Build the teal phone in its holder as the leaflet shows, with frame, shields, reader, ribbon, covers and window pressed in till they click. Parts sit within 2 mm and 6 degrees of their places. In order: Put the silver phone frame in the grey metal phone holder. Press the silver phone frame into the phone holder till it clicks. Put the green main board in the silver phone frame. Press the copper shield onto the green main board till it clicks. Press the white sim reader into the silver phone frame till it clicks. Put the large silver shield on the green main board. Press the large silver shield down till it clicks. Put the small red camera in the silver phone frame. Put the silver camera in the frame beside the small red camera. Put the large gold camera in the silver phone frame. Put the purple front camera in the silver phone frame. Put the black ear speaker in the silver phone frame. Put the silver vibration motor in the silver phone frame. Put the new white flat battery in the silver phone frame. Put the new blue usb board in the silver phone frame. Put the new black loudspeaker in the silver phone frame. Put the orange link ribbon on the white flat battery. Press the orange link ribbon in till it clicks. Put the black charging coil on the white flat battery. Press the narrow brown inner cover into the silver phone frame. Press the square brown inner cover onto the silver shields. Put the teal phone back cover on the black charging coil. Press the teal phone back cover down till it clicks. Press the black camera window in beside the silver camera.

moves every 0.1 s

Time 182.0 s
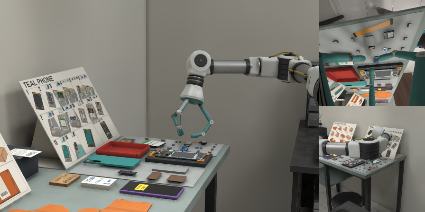C511 R524611670480592467561485422039t500474667i523513667m478513667e626550712

R501498501521446522500
R501498502522443521500
R501498502524441520500
R501498502525439518500e500497500
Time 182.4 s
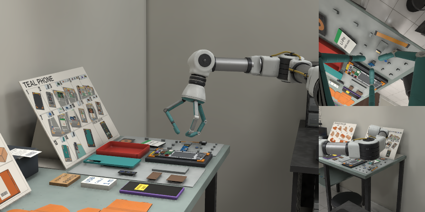C511 R524611671477595477595517475039t500474667i523513667m478513667e627550712

R501498502526437517500
R500498502527436515500
R500498502527436513500
R500498501528436511500e500496500
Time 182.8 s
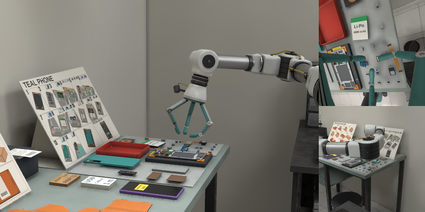C511 R524611673474596490582528550039t500474667i523513667m478513667e626549712

R501499501528437509500
R501499501529438507500
R501499502528440505500
R500498502528441503500
